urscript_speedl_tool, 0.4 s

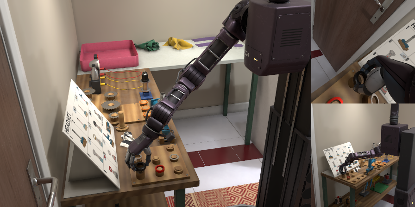R -80 691 863, 0 100 0, -91 0 -42, 36, tips 13 15 105, 18 63 106, 3 64 106, -11 58 102, -23 59 92. Base. Camera 1557, -2 46 89, 100 4 0

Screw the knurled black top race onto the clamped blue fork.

speedl(in_tool([-0.077, -0.072, -0.084, -0.01, 0.00, -0.56]), a=5)
rq_move(188)
set_thumb([-0.001, 0.004, -0.003])
set_index([0.000, 0.000, 0.000])
set_middle([0.002, -0.003, -0.002])
set_ring([0.000, 0.000, 0.000])
set_little([0.000, 0.000, 0.000])
set_base([0.000, 0.000, 0.000])
